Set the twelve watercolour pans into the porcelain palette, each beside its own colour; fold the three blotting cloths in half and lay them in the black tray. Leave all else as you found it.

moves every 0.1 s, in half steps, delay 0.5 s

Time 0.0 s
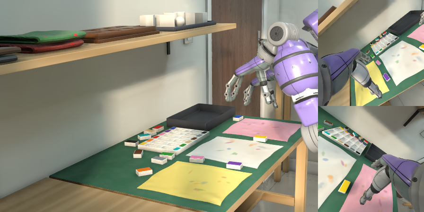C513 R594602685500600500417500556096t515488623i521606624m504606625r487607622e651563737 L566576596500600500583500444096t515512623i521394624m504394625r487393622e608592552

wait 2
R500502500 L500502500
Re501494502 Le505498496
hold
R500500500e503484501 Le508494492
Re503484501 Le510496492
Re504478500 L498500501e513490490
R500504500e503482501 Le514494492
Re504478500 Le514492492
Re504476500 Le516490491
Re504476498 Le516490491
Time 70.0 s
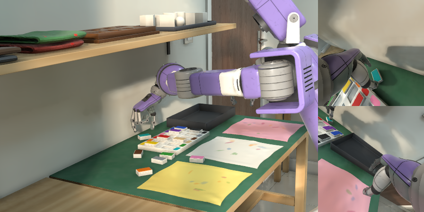C513 R586612738500600500415500552061t515509625i524585625m506585625r490540566e682562713 L482623690500600500592500539035t515488624i515419625m506456574r490460566e524569626

L500510500
hold
hold
Lt500497500i500503500
Lt500495500i500505500
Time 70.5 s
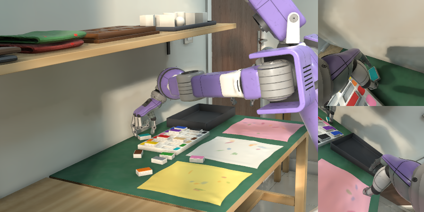C513 R586612738500600500415500552061t515509625i524585625m506585625r490540566e682562713 L482628690500600500592500540035t515488624i515419625m506456574r490460566e525571628

Li500505500
Lt500496500i500505500
Lt500496500
Lt500498500
Lt501494499i501507499m500500498r500500498
Lt501490498i501511498m500500497r500500497
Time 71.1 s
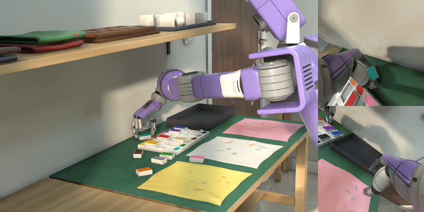C513 R586612738500600500415500552061t515509625i524585625m506585625r490540566e682562713 L482630690500600500592500540030t515485624i515423625m506456574r490460566e526572628

Lt501489498m500500497
Lt500488498i501512498m500500497r500500497
Lm500500497r500500497
Lm500500497
Lm500500497r500500497
L500496500
L500478500m500500497r500499497e495482498
L501460497500502500500
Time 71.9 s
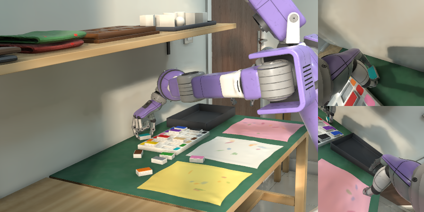C513 R586612738500600500415500552061t515509625i524585625m506585625r490540566e682562713 L482630690500600500592500540026t515482624i515426625m506456570r490460563e526572628

L507456486500510500500t501488498m500500497r500499498
L516466470499520498500
L521474457500528500500
L525484451500532500500m500499499r500499499
L529488449499534498500e451490419
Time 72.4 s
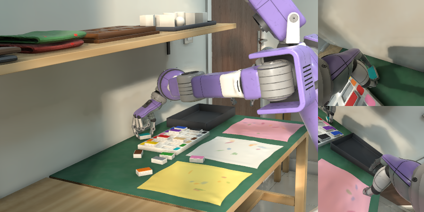C513 R586612738500600500415500552061t515509625i524585625m506585625r490540566e682562713 L482628690500600500592500540026t515482624i515426625m506456566r490460559e525571628

L529490449499534498500
L528490447499534498500
L526492448499534498500
L527496450499534498500
L528500447499534498500
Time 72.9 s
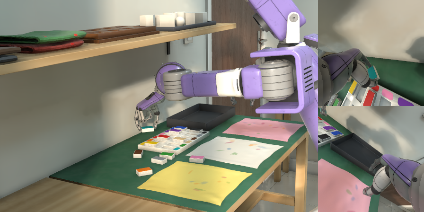C513 R586612738500600500415500552061t515509625i524585625m506585625r490540566e682562713 L486620682499600500597501523026t515482624i515426625m506456563r490458557e512567612

L528506447499534498500e484496424
L526508448499534498500e489492431
L527508450500534500500
L528508447500534500500
L529508449499534498500
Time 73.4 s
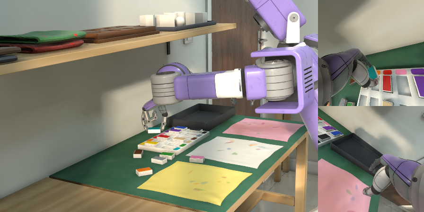C513 R586612738500600500415500552061t515509625i524585625m506585625r490540566e682562713 L493618669500600501600500492026t515482624i515426625m506455563r490458556e504566593

L525510451499532498500
L519518466499522498500
L508526484500510500500
L503522497
L500512500499500498500
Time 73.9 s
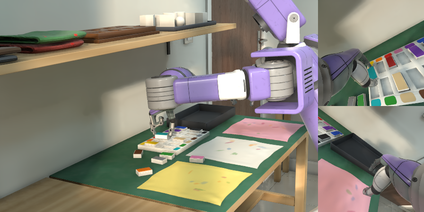C513 R586612738500600500415500552061t515509625i524585625m506585625r490540566e682562713 L500619656499600501593501463026t515482624i515426625m506455563r490458556e501565574

hold
L500502500
hold
hold
hold
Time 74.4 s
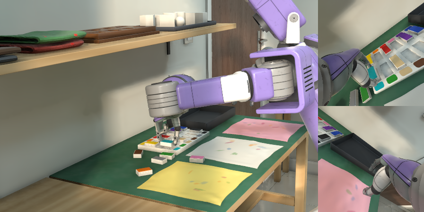C513 R586612738500600500415500552061t515509625i524585625m506585625r490540566e682562713 L504624648500600500585500448026t515482624i515426625m506455563r490458556e502567563

hold
hold
L500502500
L500506500
L500508500
L500506500
L500506500
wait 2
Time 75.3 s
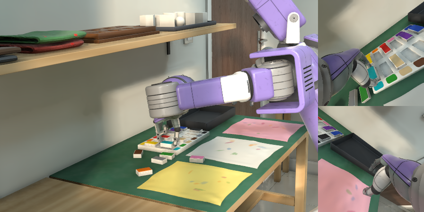C513 R586612738500600500415500552061t515509625i524585625m506585625r490540566e682562713 L504625648501600500585499448026t515482624i515426625m506455563r490458556e502568563

L500500500
hold
hold
Lt501494499i501506499
Lt500499500i500501500
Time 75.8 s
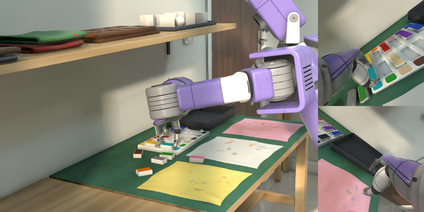C513 R586612738500600500415500552061t515509625i524585625m506585625r490540566e682562713 L504626648501600500585499448027t515482624i515426625m506455563r490458556e502569563

Lt500501500i500499500
Lt500502500i500498500
Lt500502500i500498500
Lt500503500i500497500
Lt500503500
Lt500502500i500497500m500501505r500501504
Lm500502507r500502506
Lm500502508r500502508
Lm500500506
Lm500499504r500500504
Lm500499503
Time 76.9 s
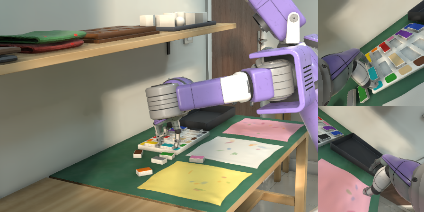C513 R586612738500600500415500552061t515509625i524585625m506585625r490540566e682562713 L504626648501600500585499448033t515486624i515421625m506455563r490458556e502569563

hold
hold
L500484500
L500466496e498476496
L498462475501494502500
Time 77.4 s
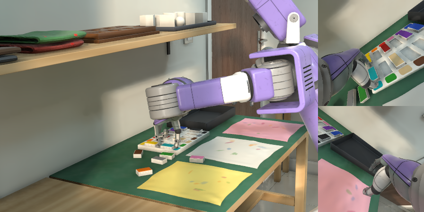C513 R586612738500600500415500552061t515509625i524585625m506585625r490540566e682562713 L504626648501600500585499448033t515487624i515420625m506457574r490460566e502569563

L497472451500490500500t500501500i500499500
L496486432500486500500
L494498427500484500500
L497512445498488501500
L499520472497492499500
L501518491
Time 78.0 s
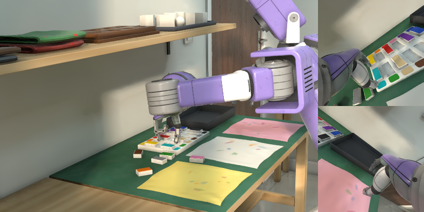C513 R587612738500600500415500552061t515509625i524585625m506585625r490540566e682562713 L504621645500600500587500450034t515487624i515420625m506456574r490460566e502565561

L499510498500500500500
L498504501
L500502500
hold
hold
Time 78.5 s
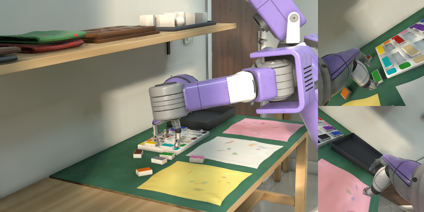C513 R586612738500600500415500552061t515509625i524585625m506585625r490540566e682562713 L503622632500600500591500459035t515487624i515419625m506456574r490460566e504566549

hold
L500510500
L500520500
L500526500e500506504
L500526500
L500522500
L500516500
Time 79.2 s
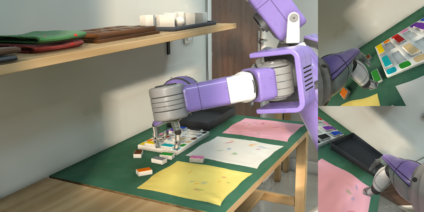C513 R586612738500600500415500552061t515509625i524585625m506585625r490540566e682562713 L503623632500600500591500459035t515487624i515419625m506456574r490460566e505566549

hold
hold
hold
Lt500495500i500505500
hold
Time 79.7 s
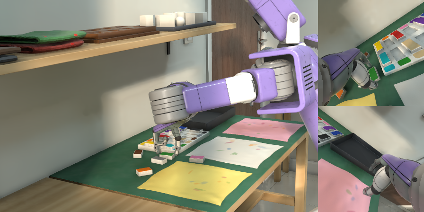C513 R586612738500600500415500552061t515509625i524585625m506585625r490540566e682562713 L503628632500600500591500459035t515487624i515419625m506456574r490460566e505568550

Lt500495500i500505500
Lt500496500i500504500
Lt501500500i500501500
Lt501496500i501505500m500500499
Lt501491499i501509499m500500497r500500497
Lt500489498i501511498
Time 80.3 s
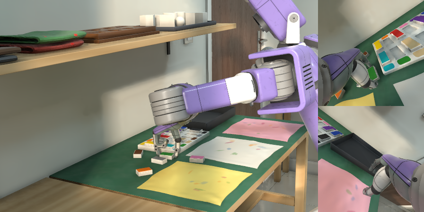C513 R586612738500600500415500552061t515509625i524585625m506585625r490540566e682562713 L503630632500600500591500459030t515484624i515422625m506456574r490460566e505569550

Lm500500497r500500497
Lt500488498i501512498m500500497r500500497
Lm500500497
Lm500500497r500500497
hold
L500490500t501488498m500500497r500499497
L500470500
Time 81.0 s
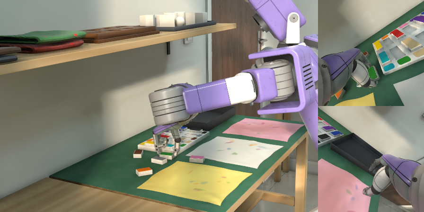C513 R586612738500600500415500552061t515509625i524585625m506585625r490540566e682562713 L503630632500600500591500459026t515482624i515426625m506456571r490460563e505569550

L504456514
L510454539500504500500m500499498r500499498
L515464563500510500500e484482561
L520478579500512500500e485490580
L523492586500512500500e488498587
